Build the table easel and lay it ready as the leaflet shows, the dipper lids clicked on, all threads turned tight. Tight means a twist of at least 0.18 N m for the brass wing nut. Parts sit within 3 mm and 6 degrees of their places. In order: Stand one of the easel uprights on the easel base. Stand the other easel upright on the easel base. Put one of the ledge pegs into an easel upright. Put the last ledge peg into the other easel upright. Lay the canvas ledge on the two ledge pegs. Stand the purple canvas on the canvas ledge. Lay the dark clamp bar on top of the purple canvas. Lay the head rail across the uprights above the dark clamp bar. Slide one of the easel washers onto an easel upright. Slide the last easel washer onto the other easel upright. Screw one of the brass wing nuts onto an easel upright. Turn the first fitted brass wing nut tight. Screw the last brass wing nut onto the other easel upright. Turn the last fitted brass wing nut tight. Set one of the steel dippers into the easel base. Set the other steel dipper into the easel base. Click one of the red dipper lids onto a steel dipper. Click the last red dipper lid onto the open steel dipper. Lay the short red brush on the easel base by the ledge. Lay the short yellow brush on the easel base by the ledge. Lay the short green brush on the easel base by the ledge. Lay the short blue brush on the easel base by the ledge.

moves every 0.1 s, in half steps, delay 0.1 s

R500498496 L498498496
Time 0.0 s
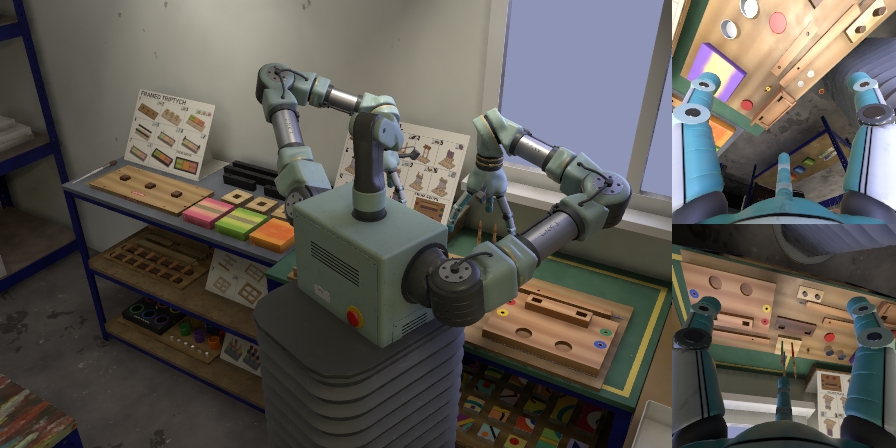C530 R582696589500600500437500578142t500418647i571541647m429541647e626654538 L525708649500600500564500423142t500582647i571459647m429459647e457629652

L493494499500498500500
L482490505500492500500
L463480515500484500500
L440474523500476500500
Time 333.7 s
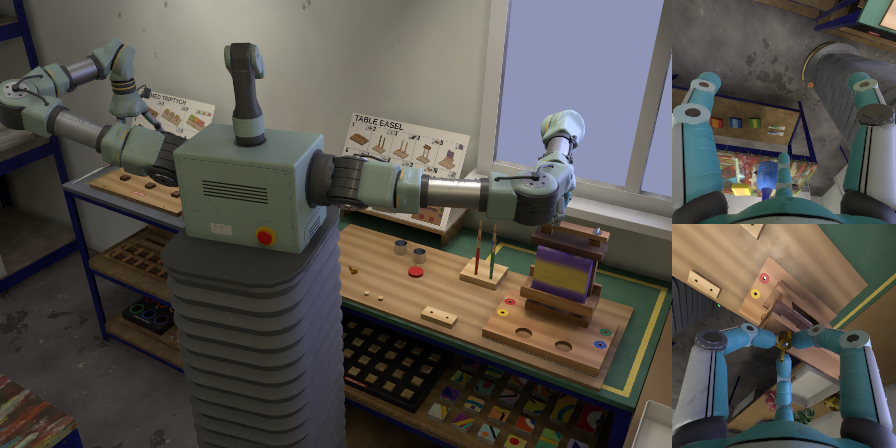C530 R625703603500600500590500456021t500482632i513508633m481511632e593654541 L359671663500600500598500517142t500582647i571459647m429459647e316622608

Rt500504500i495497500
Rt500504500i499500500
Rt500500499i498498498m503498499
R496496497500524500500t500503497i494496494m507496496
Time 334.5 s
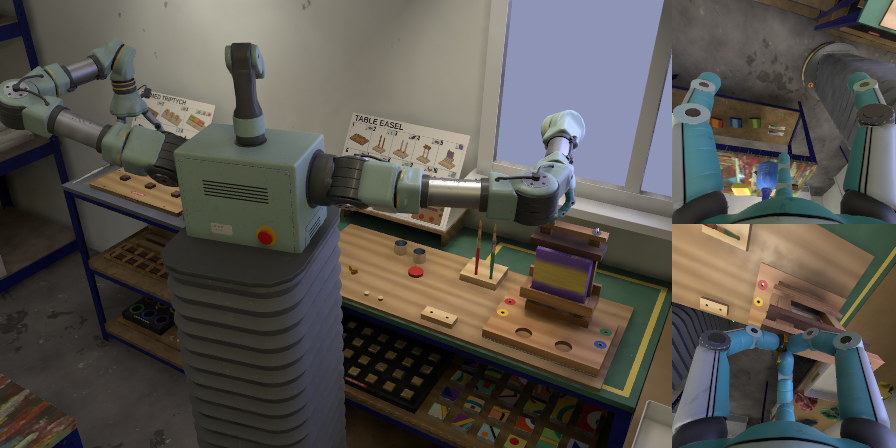C530 R625703603499600500560500420010t500485632i509506631m489508628e593654541 L360671663500600500598500517142t500582647i571459647m429459647e316622608

R495496496500642500500t500508496i492493494
R494496497500644500500t500509495i491492493m501496499
R495498498500644500500m502495499
R495498498499644498500
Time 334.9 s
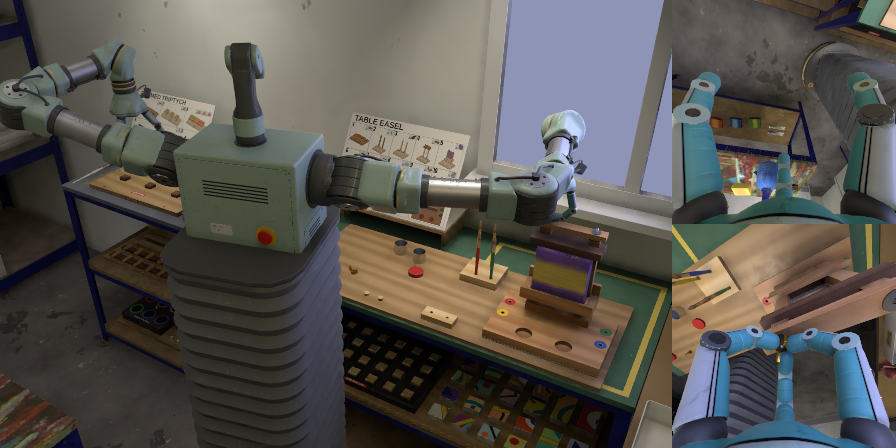C530 R625703603499600500483500401010t500486632i508506632m489508630e593654541 L360671663500600500598500517142t500582647i571459647m429459647e316622608

R496498500499642498500t500509494i491491492
R496498500499642498500
R496498500500642500500
R496498500500644500500i491491492m500494499
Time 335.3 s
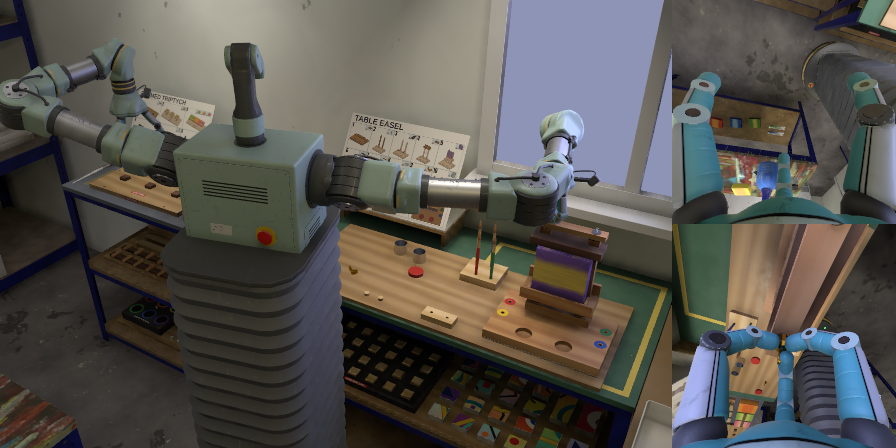C530 R624703603500600500418500443009t500486632i508505632m490509630e593654541 L359671663500600500598500517142t500582647i571459647m429459647e316622608

R497498499500644500500
R497498499500644500500
R498498501500644500500
R498498501500628500500i492493493m498491499
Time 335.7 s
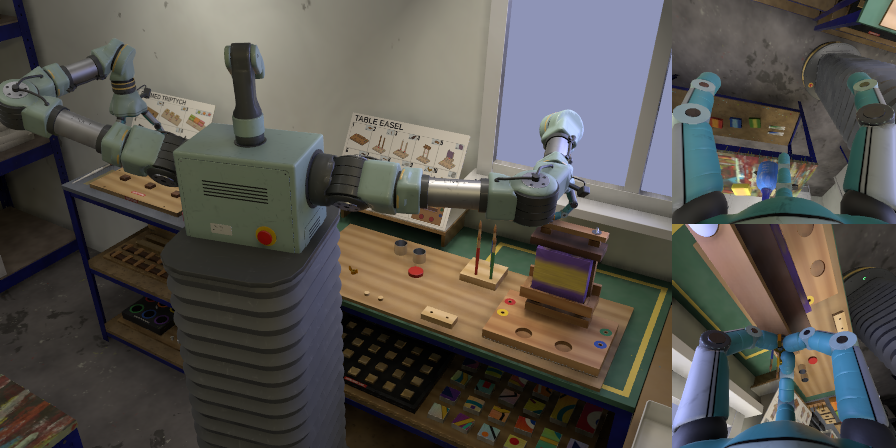C530 R624703603500600500402500520009t500485633i507502631m490511630e593654541 L359671663500600500598500517142t500582647i571459647m429459647e316622608

R499498498500496500500
Ri493495494m497489498
hold
hold
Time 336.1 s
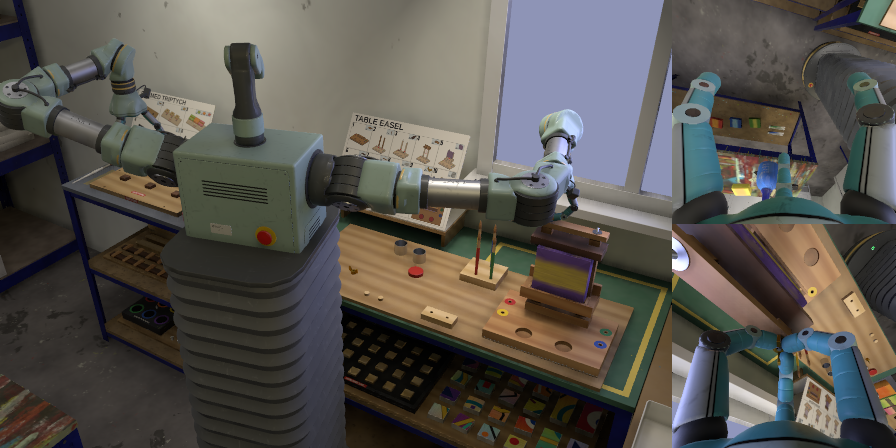C530 R624703603500600500402500521009t500485633i506502631m488509631e593654541 L359671663500600500598500517142t500582647i571459647m429459647e316622608

hold
R498496501500540500500t500511493i496495496
R498494501500578500500t500515489i492493492m505489495
R498494501500578500500t500516488i491493491m505488494
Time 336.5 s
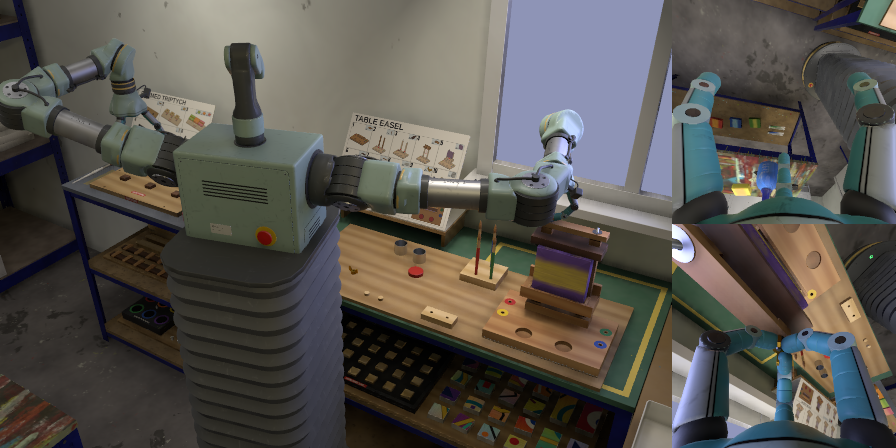C530 R624703603500600500406500534009t500485633i507502631m489509631e593655541 L359671663500600500598500517142t500582647i571459647m429459647e316622608

Rt500515489
Rm502486494
hold
Rm501485494
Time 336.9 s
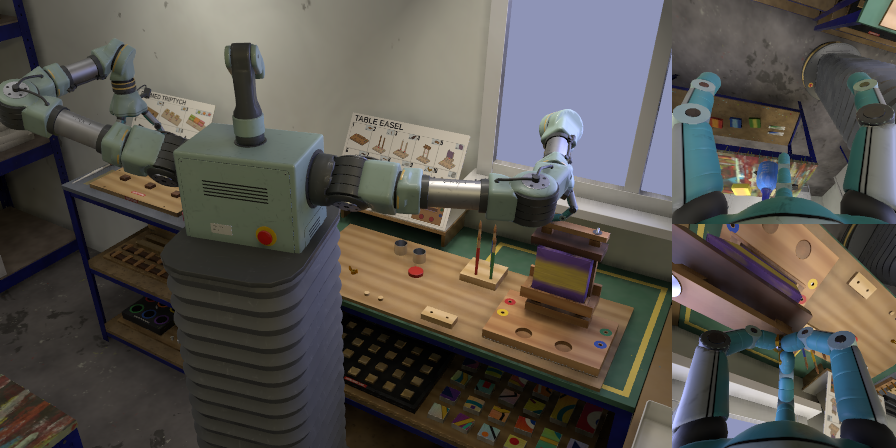C530 R624703603500600500415500552008t500485633i507501631m490510631e593655542 L360671663500600500598500517142t500582647i571459647m429459647e316622608

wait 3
Rt500512491i492496494m502491496
Rt500504497i497499498m500497499
Rt500499500i501500500m499500500
Rt500498500i502501500m498501500
Rt500497500i503502500m496501500
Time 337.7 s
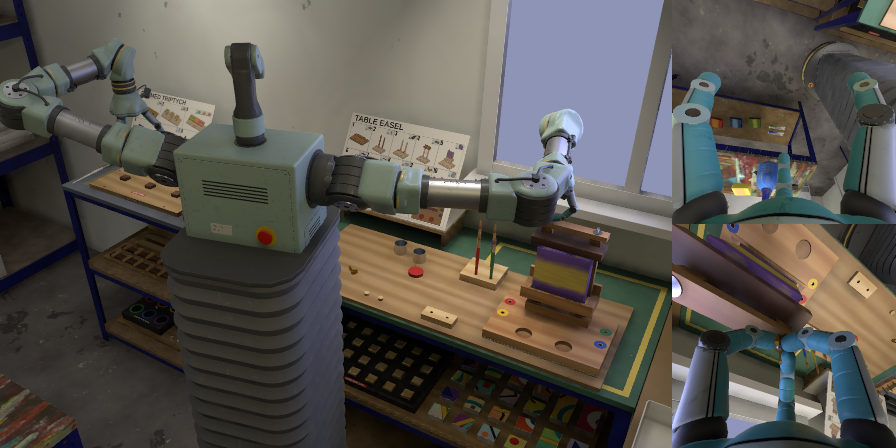C530 R624702603500600500415500553010t500483633i508501631m490511631e593655542 L359671663500600500598500517142t500582647i571459647m429459647e316622608

Rt500496499i504502500m495501500
Rt500489499i513509501m486504501
Rt500491500i512509501m485504502
Rt500496500i509508501m485503502
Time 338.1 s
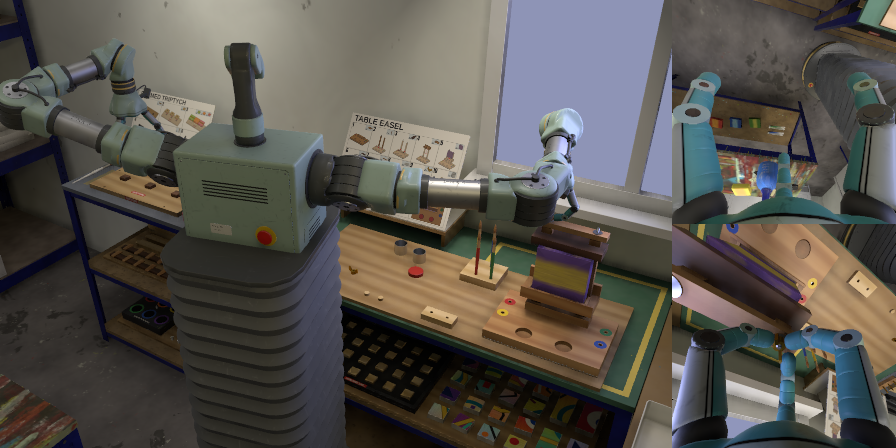C530 R624702603500600500415500553028t500475633i516507632m482515631e593655542 L359671663500600500598500517142t500582647i571459647m429459647e316622608

Rt500501500m493500501
Rm502497500
Rm505497500
hold
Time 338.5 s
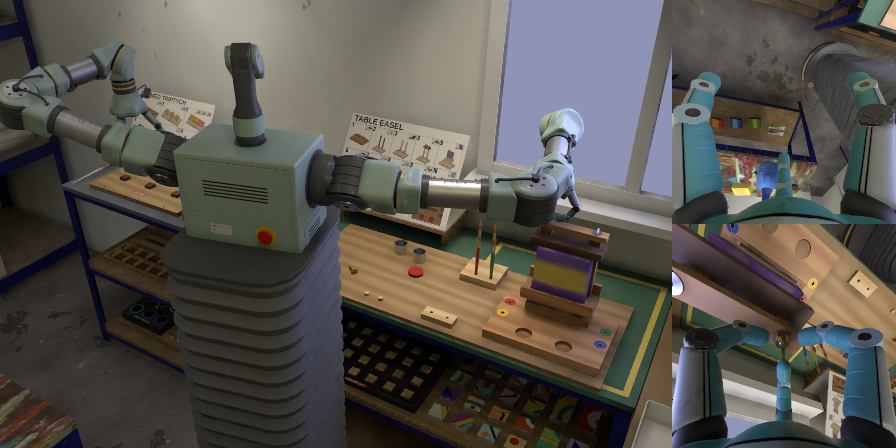C530 R624702603500600500415500553038t500474633i522513633m474515633e593655542 L360671663500600500598500517142t500582647i571459647m429459647e316622608

hold
hold
R497490499
R497482499
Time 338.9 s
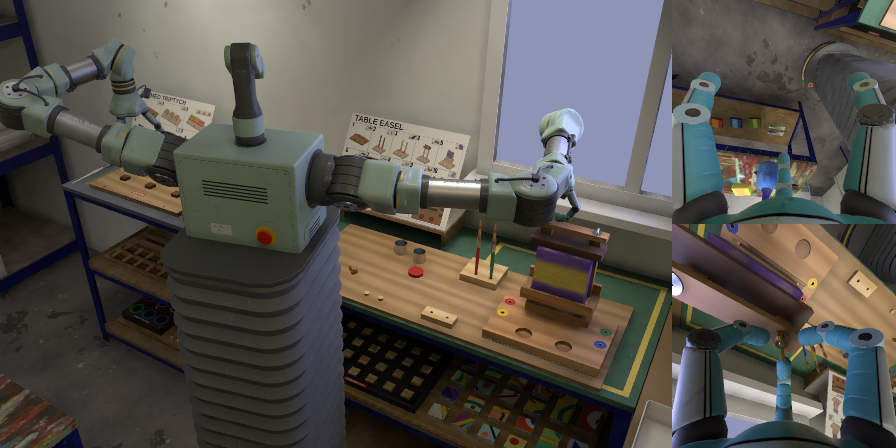C530 R624702603500600500415500553036t500474633i522513633m477513633e593655542 L359671663500600500598500517142t500582647i571459647m429459647e316622608

R495474498
R493468499502496499500
R482464500502488499500
R470464502500476500500t500503500i498499500m503498500
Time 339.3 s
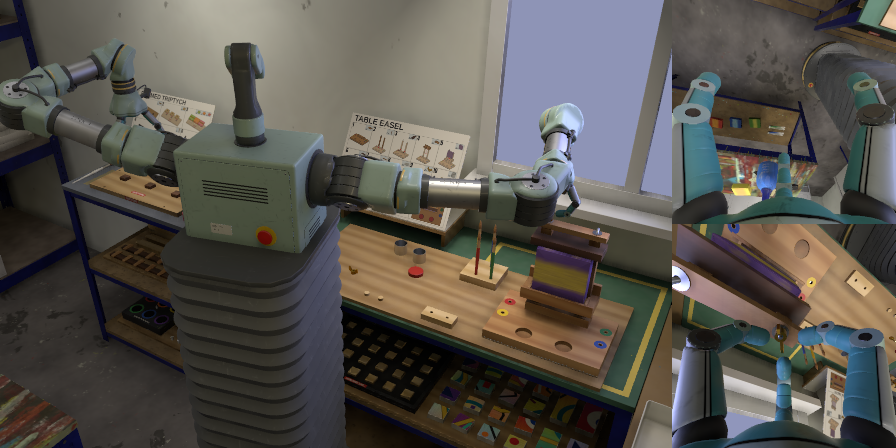C530 R623698604500600500414500551036t500474633i522513633m477513633e593655542 L359671663500600500598500517142t500582647i571459647m429459647e316622608

R452470507500462500500t500502499i496498498m504498498
R436480511500450500500t500502500i498499500m502499500
R420492515500438500500t500502498i496498498m504498498
R410500518500430500500t500506497i491495496m509495496
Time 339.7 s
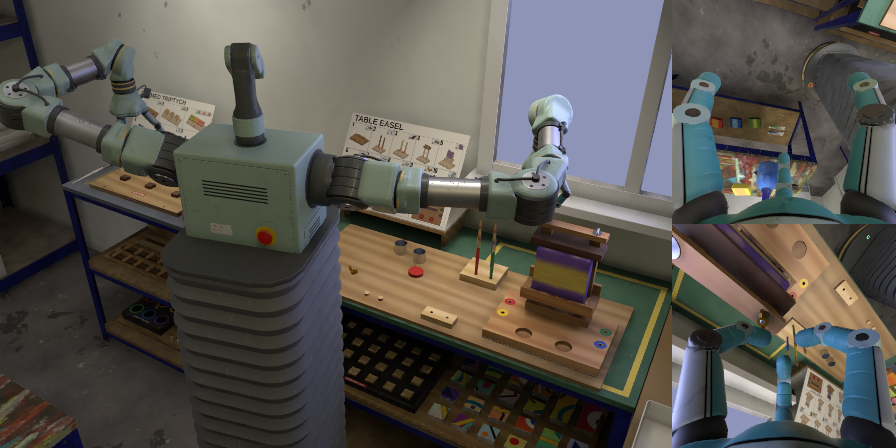C530 R614694606500600500404500528029t500477632i519511632m481511632e593654541 L359671663500600500598500517142t500582647i571459647m429459647e316622608

R401508523500426500500t500501500i499499500m501499500
R398516525500424500500t500498502i504502502m497502502
R397524527500424500500m495503503
R396530530500424500500
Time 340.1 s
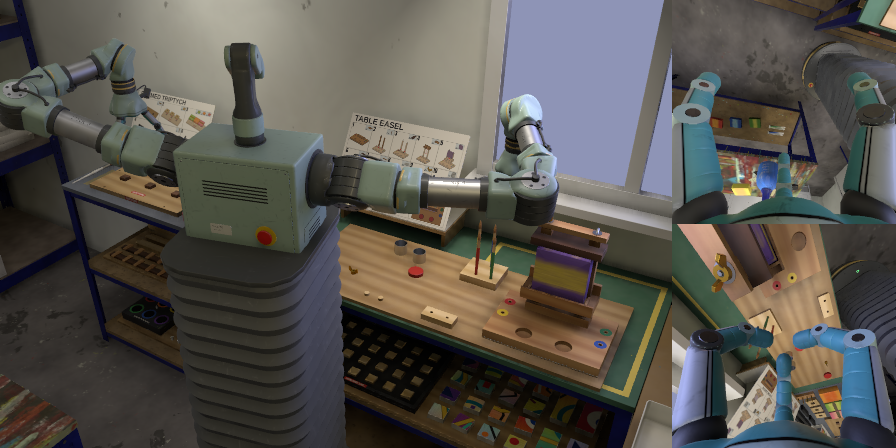C530 R598696610501600500401501486028t500477632i519511632m482511632e593655542 L359671663500600500598500517142t500582647i571459647m429459647e316622608

R395536533499424503500i501501501
R393542534499424503500
R394548535501424502500
R394552535500424500500
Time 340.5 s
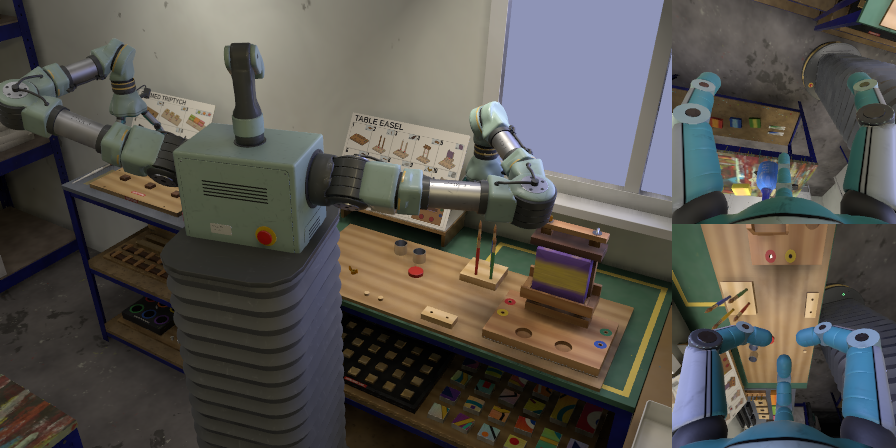C530 R581703616500600500416500446030t500477633i520512633m481511632e594661549 L359671663500600500598500517142t500582647i571459647m429459647e316622608

R394556538500424500500
R394560540500426500500
R394566543501426502500
R396568543501424502500
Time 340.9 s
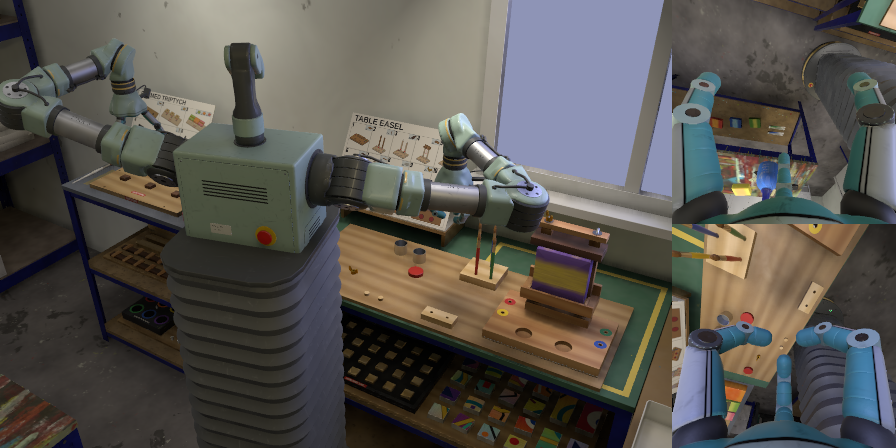C530 R564714623500600500446500416030t500477633i520512633m481511632e594670562 L359671663500600500598500517142t500582647i571459647m429459647e316622608

R396572543501424502500
R399572544502424499500
R400574546502424499500
R403576547500424500500
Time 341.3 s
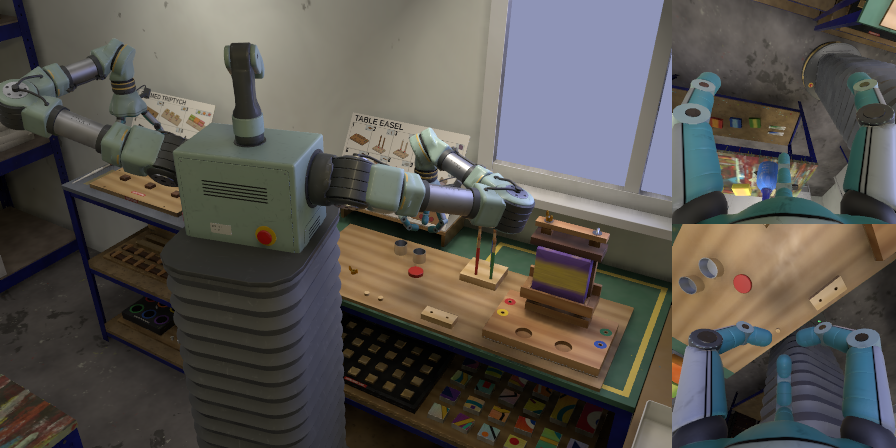C530 R548726631500600500487500401030t500477633i520512633m481511632e590680577 L359671663500600500598500517142t500582647i571459647m429459647e316622608

R405578548500424500500
R407578547501424502500e456540589
R409578546503424501500
R413578546503424501500e454524583
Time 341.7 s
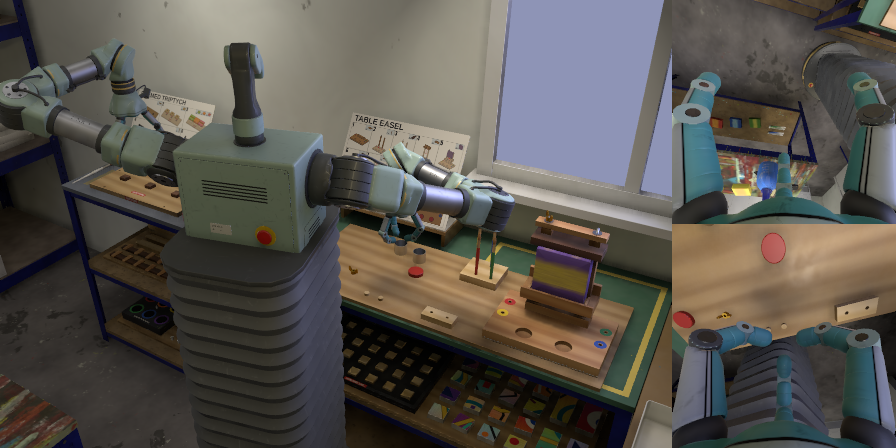C530 R532739640500600500530500405030t500477633i520512633m481511632e583687592 L359671663500600500598500517142t500582647i571459647m429459647e316622608

R418578546502426499500e451520583
R421576547500424500500
R425574546500424500500
R429572546501424502500
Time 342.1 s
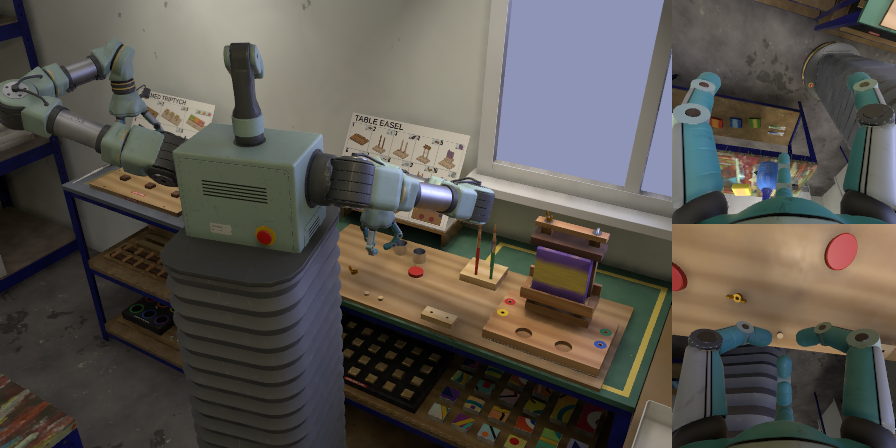C530 R519752648501600499567499426030t500477633i520512633m481511632e574691605 L359671663500600500598500517142t500582647i571459647m429459647e316622608

R436568545503426501500
R442564544503428501500
R450554538502434499500
R459546533502444499500
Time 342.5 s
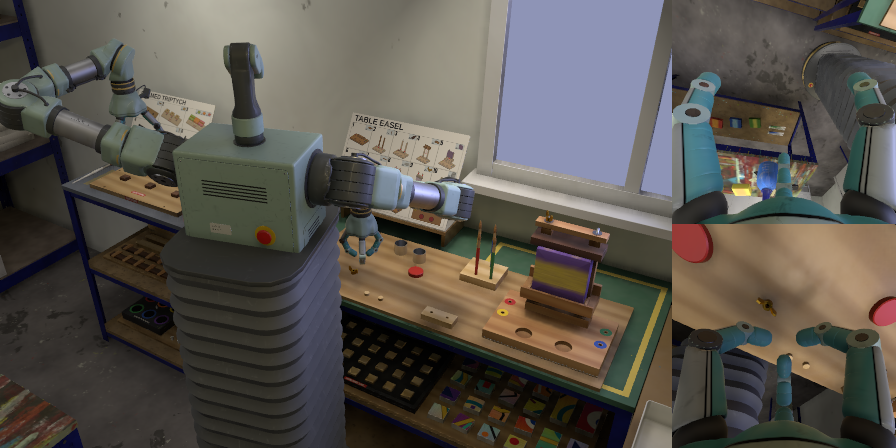C530 R509763656500600500591500459030t500477633i520512633m481511632e565694615 L359671663500600500598500517142t500582647i571459647m429459647e316622608

R469532523500458500500
R480522517501470502500
R490512507501482502500
hold
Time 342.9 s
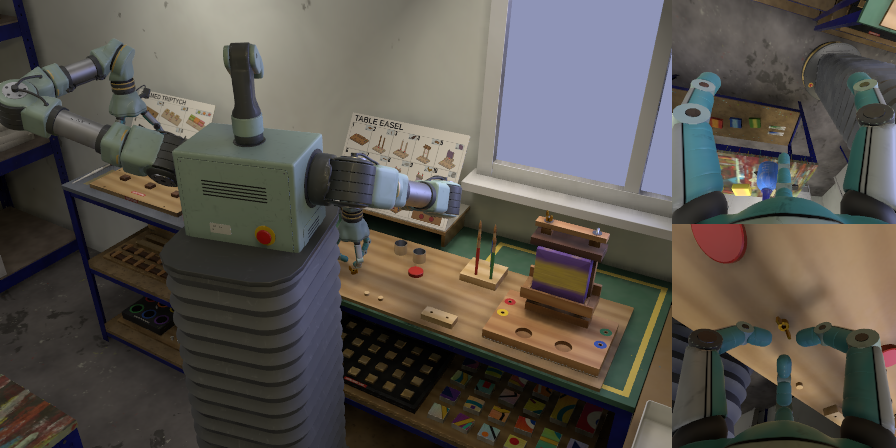C530 R505768659500600500598500479030t500477633i520512633m481511632e561695619 L359671663500600500598500517142t500582647i571459647m429459647e316622608

R499500498
hold
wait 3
R504498498
hold
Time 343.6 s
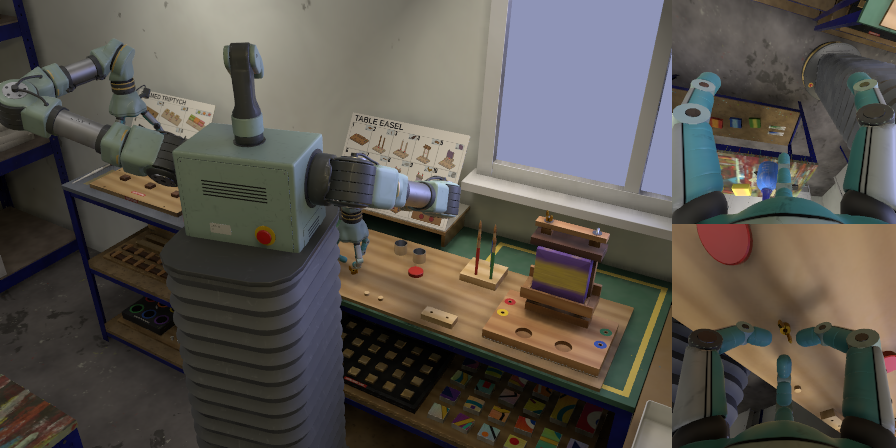C530 R505769659500600500598500480030t500477633i520512633m481511632e561695619 L359671663500600500598500517142t500582647i571459647m429459647e316622608

hold
R504504498
R504512495
R504526495
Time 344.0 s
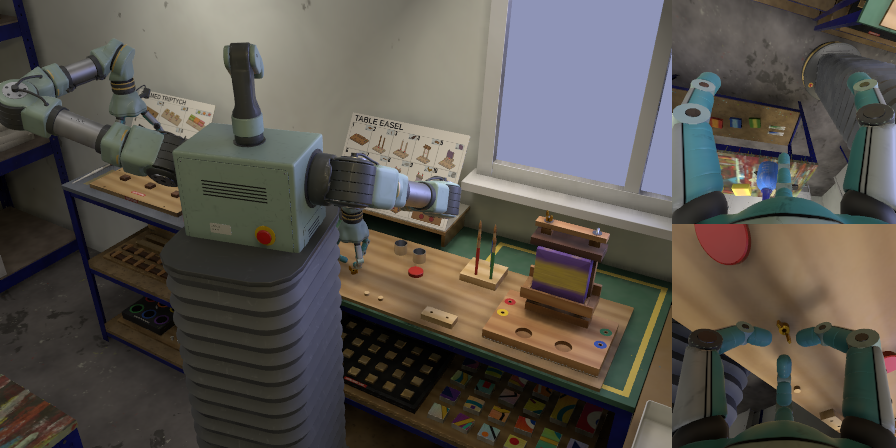C530 R505769659500600500598500480030t500477633i520512633m481511632e561696618 L359671663500600500598500517142t500582647i571459647m429459647e316622608

R504536495
R503540496
R502536499
R501526497
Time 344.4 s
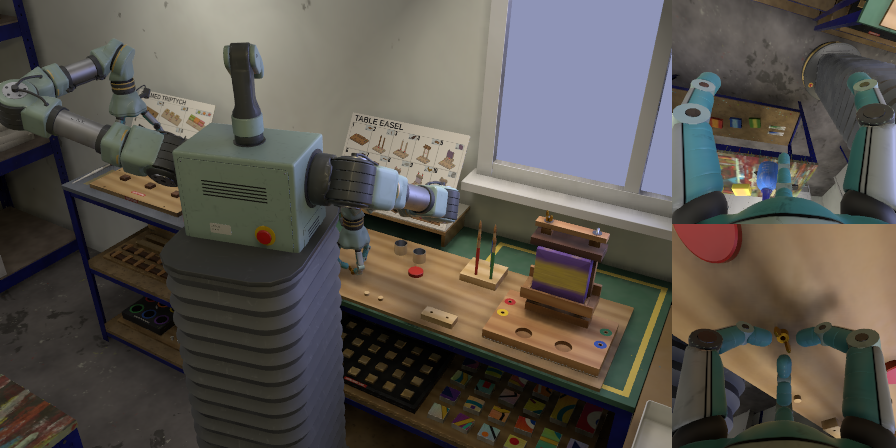C530 R506776659500600500598500480030t500477633i520512633m481511632e559699617 L359671663500600500598500517142t500582647i571459647m429459647e316622608

R501516497
R501508497
hold
hold
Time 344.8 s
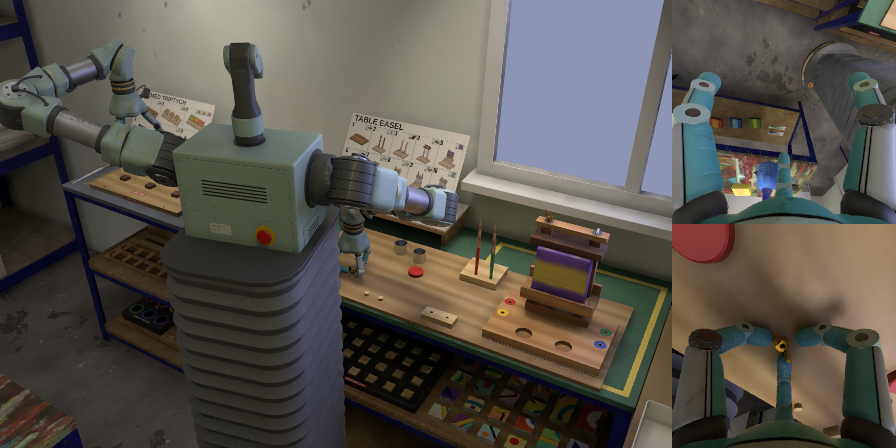C530 R506778659500600500598500480030t500477633i520512633m481511632e559700617 L359671663500600500598500517142t500582647i571459647m429459647e316622608

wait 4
R501500497
hold
hold
Rt500505500i496498500m503498500
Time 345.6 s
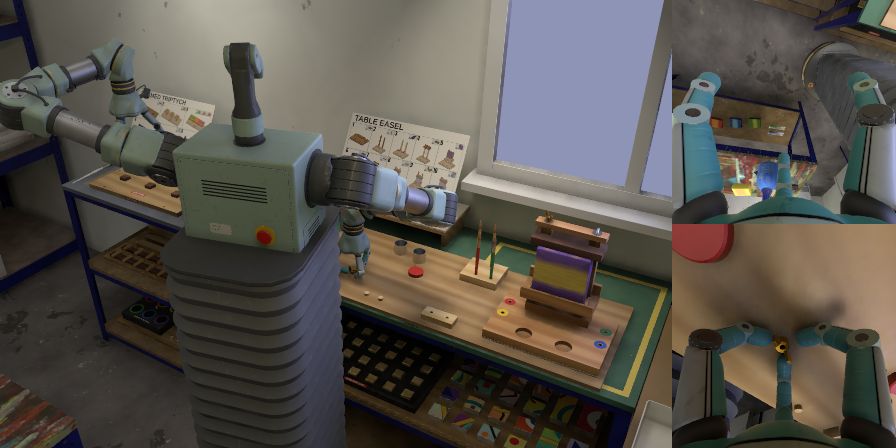C530 R506778659500600500598500480030t500477633i520512633m481511632e559701617 L359671663500600500598500517142t500582647i571459647m429459647e316622608

Rt500506500i496497500m504497500
Ri496497500m504497500
Rt500504500i496497500m504498500
Rt500503500i495497500m504498500
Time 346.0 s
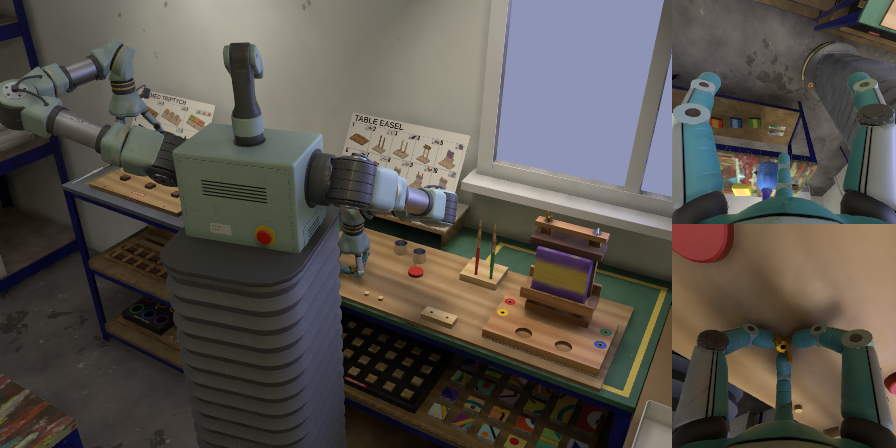C530 R506778659500600500598500480019t500483633i515509633m485509633e559701617 L359671663500600500598500517142t500582647i571459647m429459647e316622608

Rt500504500i495498500m504498500
R502500499t500504500i498499500m504498500
Rt500499500i500500499m502499500
Rt500501498i496498497m502499498
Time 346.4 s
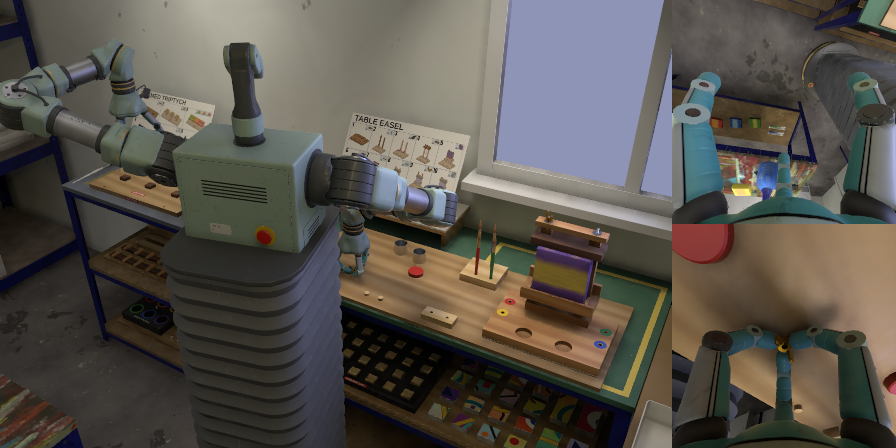C530 R506778659500600500598500480013t500486633i513508633m488507633e559701617 L359671663500600500598500517142t500582647i571459647m429459647e316622608

Rt500503497i493496496m504498496
R501498497t500505497i492495495m506497495
hold
Rm505498498
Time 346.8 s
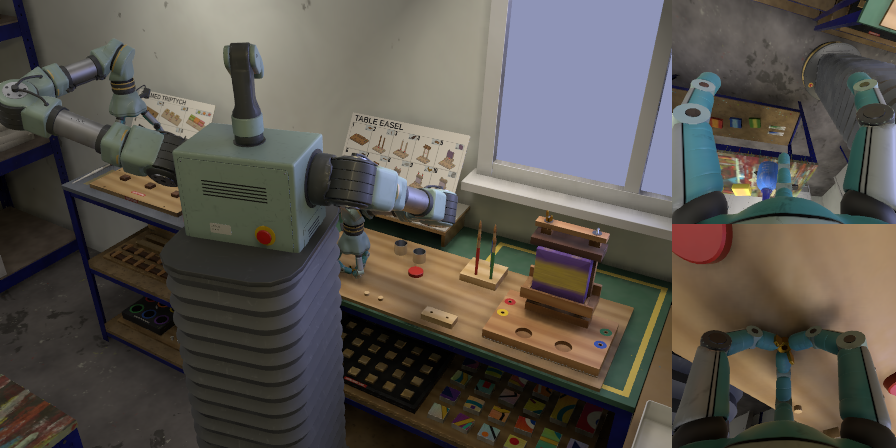C530 R506779659500600500598500480010t500486632i512507632m490505631e559701617 L359671663500600500598500517142t500582647i571459647m429459647e316622608

hold
hold
hold
R502496499
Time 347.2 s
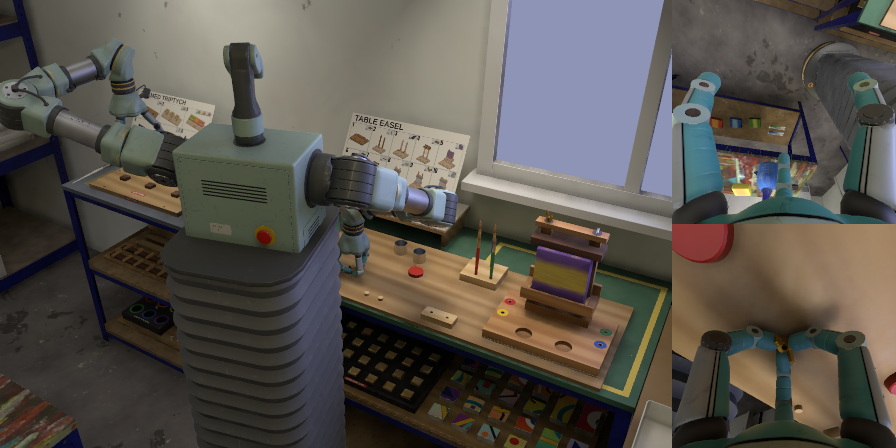C530 R506779659500600500598500480010t500486632i512507632m490505631e559701617 L359671663500600500598500517142t500582647i571459647m429459647e316622608

R502494499
R502486499500502500500
R501478497
R501468497
R501464497
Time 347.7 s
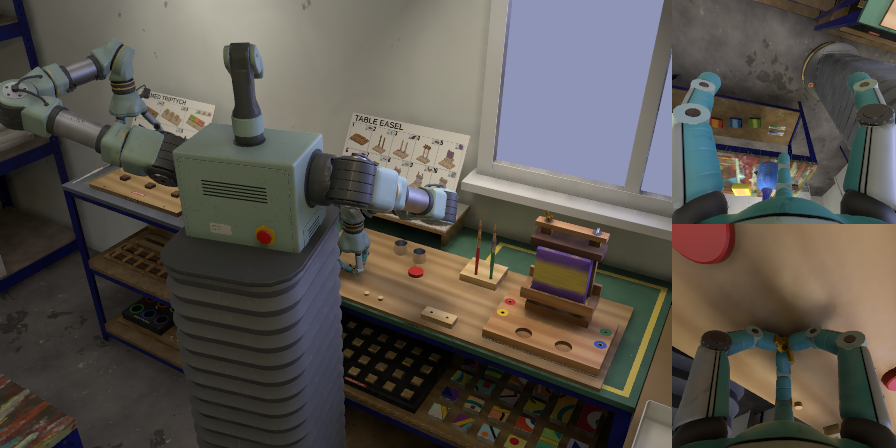C530 R506776659500600500598500479010t500486632i512507632m490505631e559699617 L359671663500600500598500517142t500582647i571459647m429459647e316622608

R501466497
R501472497
hold
hold
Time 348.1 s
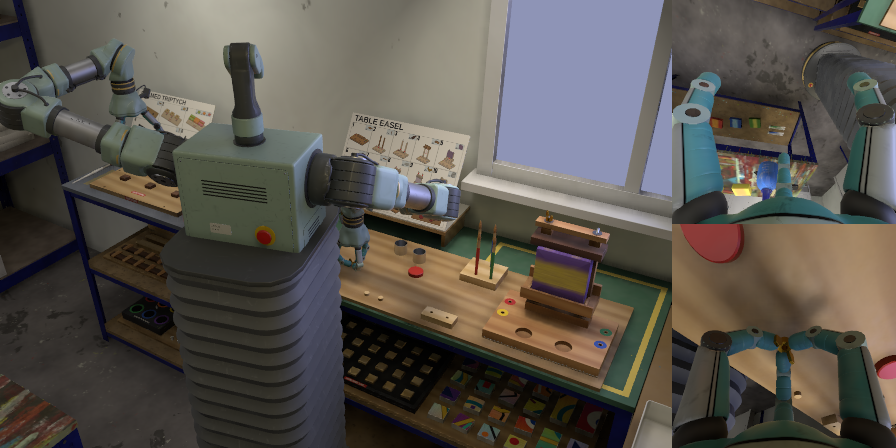C530 R506771659500600500598500479010t500486632i512507632m490505631e561697618 L359671663500600500598500517142t500582647i571459647m429459647e316622608

hold
hold
Ri493494495m504499498
hold
hold
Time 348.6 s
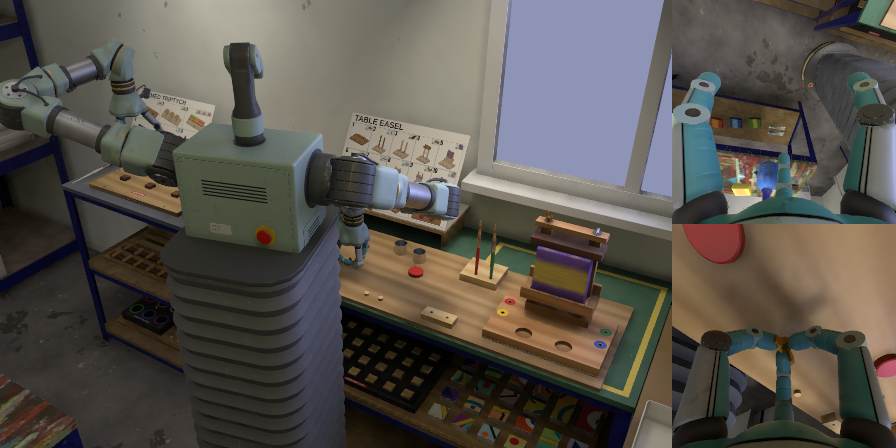C530 R506771659500600500598500479010t500486632i512507632m490505631e561696618 L359671663500600500598500517142t500582647i571459647m429459647e316622608

R504484495500502500500
R510468493500504500500
R519444490500506500500
R530422484500510500500
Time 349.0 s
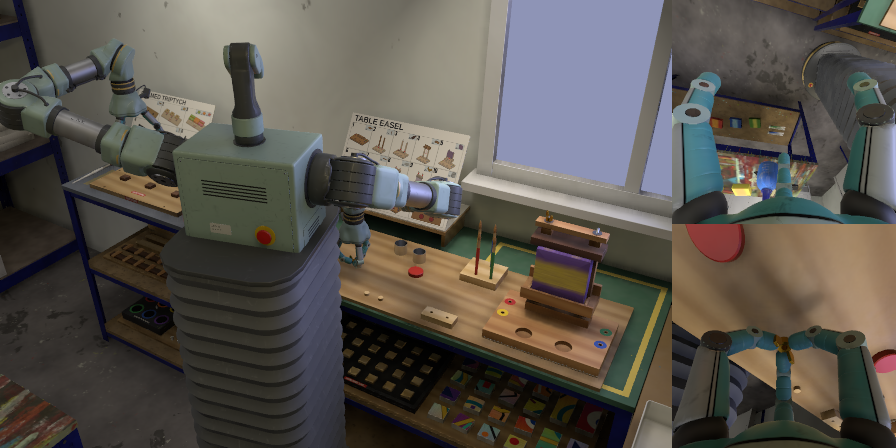C530 R507767658500600500597500477010t500486632i512507632m490505631e562694618 L359671663500600500598500517142t500582647i571459647m429459647e316622608

R546400476500512500500
R561386466500514500500
R579380456500516500500
R589380451500516500500
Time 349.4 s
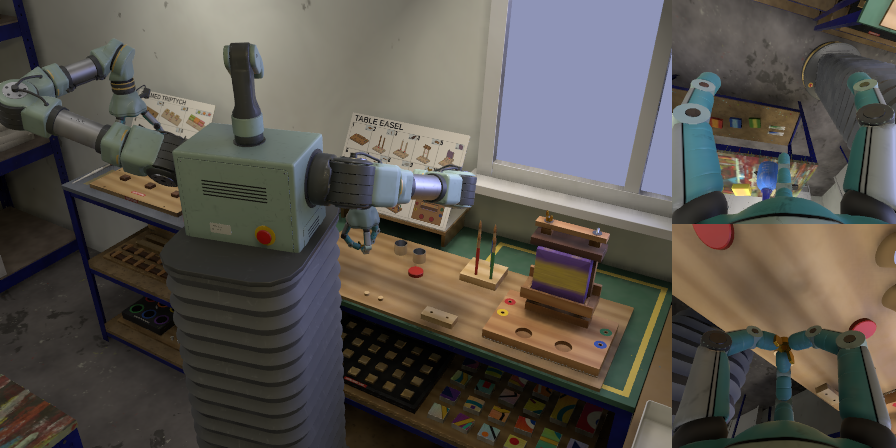C530 R515750654500600501595500470010t500486632i512507632m490505631e572683613 L359671663500600500598500517142t500582647i571459647m429459647e316622608

R600386445500514500500
R607394441500514500500e575430406
R612400438500512500500
R616406437500512500500
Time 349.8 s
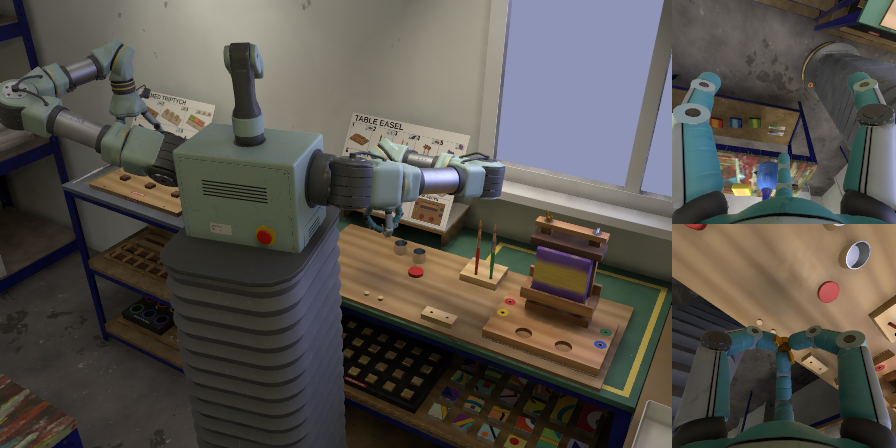C530 R532733645500600501593500462010t500486632i512507632m490505631e585671598 L359671663500600500598500517142t500582647i571459647m429459647e316622608

R619410435500512500500
R621414434499512498500
R625418432499512498500
R626422434500510500500
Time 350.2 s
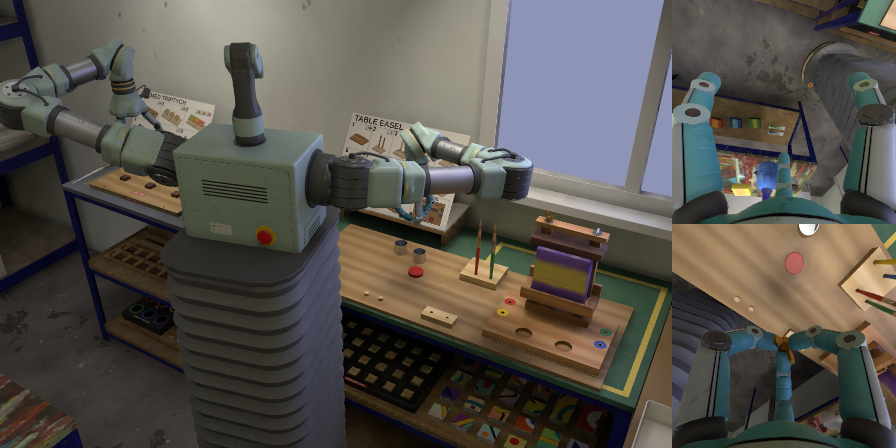C530 R552718635500600501590500456010t500486632i512507632m490505631e593660577 L359671663500600500598500517142t500582647i571459647m429459647e316622608

R626426431500512500500
R628430430500512500500
R630432429499512498500
R633436430499512498500
